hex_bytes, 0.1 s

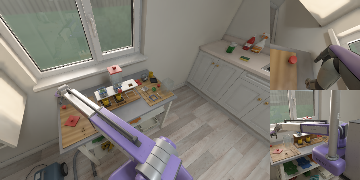R -622 731 625, -2 94 35, -97 -10 21, 29, tips 15 15 122, 15 81 123, 7 36 86, -9 31 78, -18 32 70. Base. Camera 874, 0 71 71, 100 0 0

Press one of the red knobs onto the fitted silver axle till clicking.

87E88289B79F7516BCB15800800800800800800800800800800800800800800800800800800
